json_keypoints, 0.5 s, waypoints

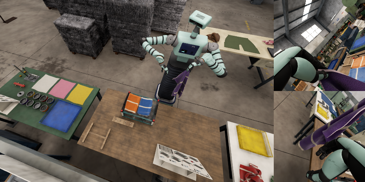R 348 -193 1142, 0 0 -100, 45 89 0, 40, tips 13 13 104, 17 66 105, 3 66 105. L 447 1 1351, 43 -38 -82, -62 54 -57, 0, tips 15 -31 105, 19 -41 105, 7 -42 106. Base. Camera 1284 -258 2125, -51 -14 -85, -30 95 2
{"right": {"points": [347.7, -193.0, 1262.2, 334.7, -220.0, 1142.2, 361.4, -166.5, 1142.2], "thumb": [12.7, 13.2, 104.3], "index": [17.5, 65.5, 105.0], "middle": [3.3, 65.6, 105.4]}, "left": {"points": [395.3, 46.8, 1449.3, 440.8, 6.6, 1345.3, 453.1, -4.2, 1356.8], "thumb": [14.7, -31.2, 105.3], "index": [19.4, -40.8, 105.1], "middle": [6.6, -41.9, 106.5]}, "base": [0.0, 0.0, 0.000]}

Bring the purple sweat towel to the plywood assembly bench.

{"right": {"points": [347.6, -194.1, 1262.1, 334.6, -221.0, 1142.1, 361.4, -167.3, 1142.1], "thumb": [12.8, 12.9, 104.3], "index": [17.5, 65.6, 105.0], "middle": [3.3, 65.6, 105.3]}, "left": {"points": [395.3, 45.5, 1449.6, 440.7, 5.7, 1345.4, 453.0, -5.2, 1356.9], "thumb": [14.7, -54.3, 95.5], "index": [15.6, -26.9, 98.4], "middle": [4.5, -32.9, 101.7]}, "base": [0.0, 24.1, 0.000]}
